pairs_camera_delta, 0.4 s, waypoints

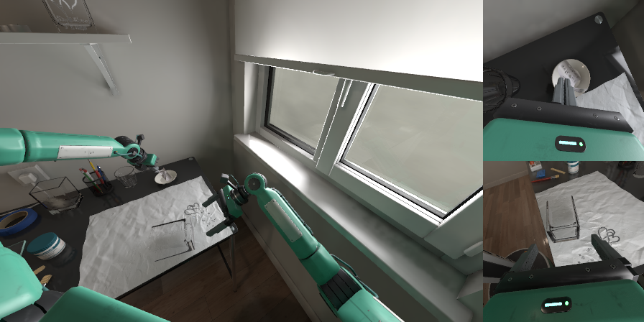R -117 199 568, -80 59 13, -29 -57 77, 110. L -431 37 803, 5 43 90, 100 5 -8, 2. Camera 603, 0 -80 -60

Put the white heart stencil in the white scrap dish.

R: position x=+0 y=+0 z=+0 rotation rx=+0.4 ry=+0.2 rz=-0.3 | L: position x=+0 y=+32 z=+24 rotation rx=-0.1 ry=+0.4 rz=+0.3 grip=-1
